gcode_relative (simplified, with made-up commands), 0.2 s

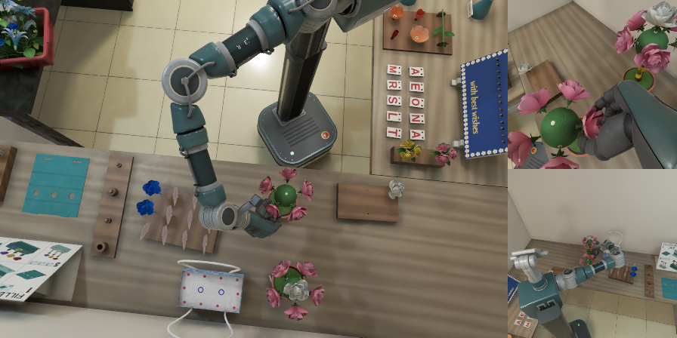R 405 -447 264, -30 61 -74, 95 12 -29, 22, tips 15 20 125, 15 70 126, 7 43 73, -10 41 65, -21 39 58. Base. Camera 467 -546 1238, -20 11 -97, 49 87 0

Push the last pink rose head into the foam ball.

G91 G1 X-0.5 Y-0.3 Z-0.1 A0.0 B0.0 C0.0 S26.1
M100 (thumb) -0.8 -4.6 1.0
M100 (index) 0.0 4.7 0.3
